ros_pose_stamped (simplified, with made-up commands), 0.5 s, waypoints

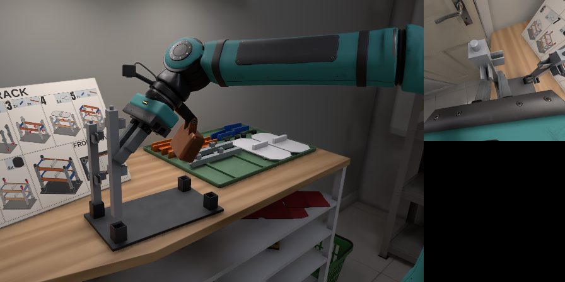R 612 122 191, 35 61 -71, 87 -50 0, 16. Camera 220 653 446, 34 -88 -33, -93 -38 4
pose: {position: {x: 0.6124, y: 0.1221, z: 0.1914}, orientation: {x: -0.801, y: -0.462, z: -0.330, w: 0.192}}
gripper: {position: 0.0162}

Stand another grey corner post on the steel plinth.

pose: {position: {x: 0.6124, y: 0.1199, z: 0.1664}, orientation: {x: -0.801, y: -0.462, z: -0.330, w: 0.192}}
gripper: {position: 0.0001}
